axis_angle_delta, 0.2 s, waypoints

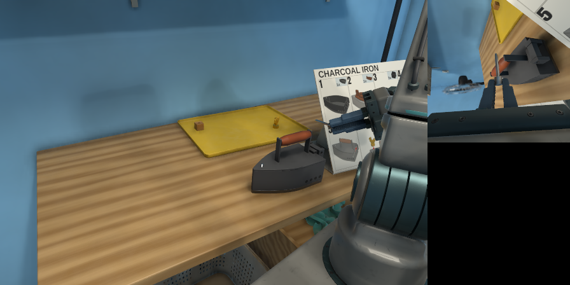R 278 -197 174, 74 53 -42, -22 -40 -89, 12. Base. Camera -49 436 467, 70 -55 -46, -62 -79 0

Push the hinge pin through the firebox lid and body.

position: -4.2 -1.6 -4.6; rotation: -0.55 -0.75 0.38 8.0; gripper: 0.0
